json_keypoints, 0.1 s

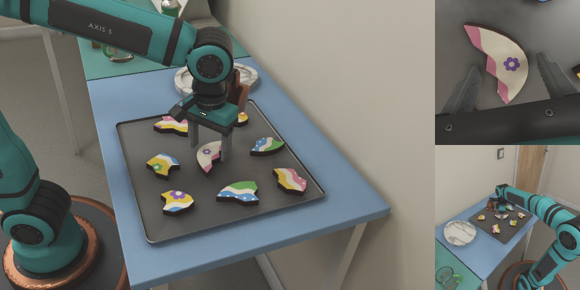R 453 -211 32, 0 0 -100, -51 86 0, 71. Camera 158 -808 589, 36 68 -64, 89 -45 3
{"arm": {"points": [452.8, -210.9, 152.2, 476.0, -250.3, 32.2, 429.7, -171.9, 32.1]}}

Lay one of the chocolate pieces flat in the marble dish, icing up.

{"arm": {"points": [452.4, -210.8, 148.0, 475.6, -250.1, 28.1, 429.4, -171.7, 28.0]}}
